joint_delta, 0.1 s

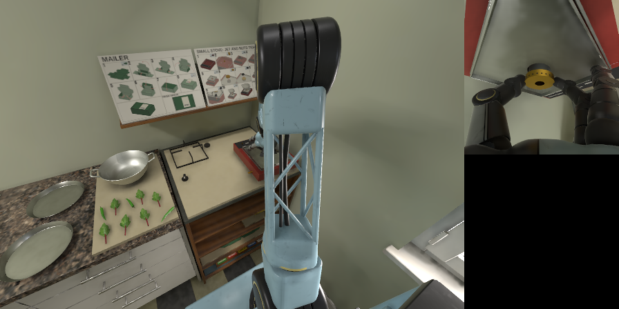R joints 13 19 -18 117 -11 15 -58, 640 -366 123, 35 -37 -86, 77 63 4, 49, tips 0 -42 176, 30 99 175, 0 31 177, -30 108 170. Torso joints 471. Camera 17 165 724, 70 -35 -63, -45 -89 0

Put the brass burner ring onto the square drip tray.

R499500499501499499501485t500512498i500501500m500484496r500500500
